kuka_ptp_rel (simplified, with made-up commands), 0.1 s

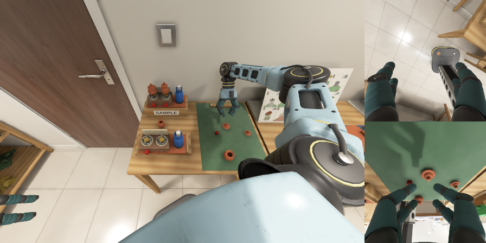R joints 90 64 -112 67 -70 101 -67, 389 -457 94, -51 19 -84, -39 -92 3, 31, tips 19 -24 131, 19 24 131, -19 23 131, -19 -24 131. L joints 141 99 -118 139 -76 110 -45, 292 329 259, 0 0 -100, 0 -100 0, 112, tips 19 66 131, 19 -66 131, -19 -66 131, -19 66 131. Torso joints 703. Base. Head -28 53. Camera 118 -36 593, 53 -29 -80, -47 -88 0

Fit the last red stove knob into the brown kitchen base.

R: PTP_REL {A1 -0.38, A2 -0.29, A3 -0.06, A4 -0.66, A5 0.07, A6 -0.05, A7 -0.88}
R: GRIP(31.4)
L: PTP_REL {A1 0.01, A2 0.05, A3 0.03, A4 0.05, A5 0.01, A6 0.03, A7 0.01}
